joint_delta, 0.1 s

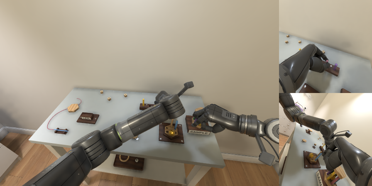R joints 35 55 -24 114 104 -45 -41, 474 -151 119, 25 52 -82, 35 74 58, 0, tips 21 44 80, 17 47 124, 6 44 74, -9 33 67, -22 38 60. L joints 64 -1 -59 79 0 -85 111, 644 -74 64, 43 -42 -80, -74 -67 -5, 0, tips 15 -35 124, 16 -54 126, 6 -44 71, -10 -40 63, -22 -39 57. Torso joints 193. Base. Head 8 31. Camera 158 10 526, 76 12 -64, 14 -99 -2

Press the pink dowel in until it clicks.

R499500500500500500499500t500500500i500500500m500500501r499500500l500500500 L511497509510507483490500t501494498i501506498m500500497r500500498l501500498 B500500500
